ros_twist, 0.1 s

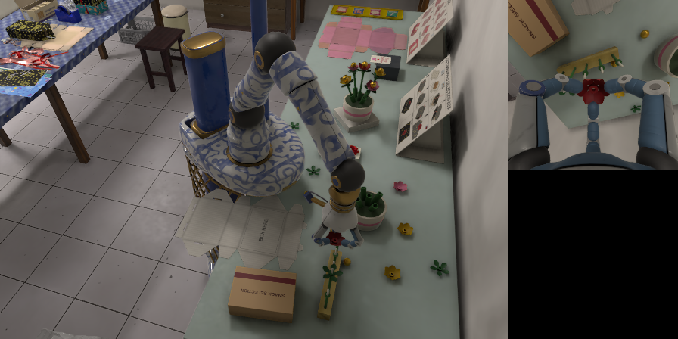R 510 -47 205, -2 1 -100, 24 97 0, 36, tips 0 -25 132, 22 13 132, -23 13 133. Base. Camera 892 -553 1085, -59 40 -70, 60 80 -5

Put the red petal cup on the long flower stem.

twist: {linear: {x: 0.120, y: -0.133, z: 0.008}, angular: {x: -0.01, y: -0.05, z: -0.41}}
gripper: {position: 0.021}
thumb: {thumb_x: 0.000, thumb_y: 0.000, thumb_z: 0.000}
index: {index_x: 0.000, index_y: 0.000, index_z: 0.000}
middle: {middle_x: 0.000, middle_y: 0.000, middle_z: 0.000}
cmd_vel: {linear: {x: 0.000, y: 0.000}, angular: {z: 0.00}}
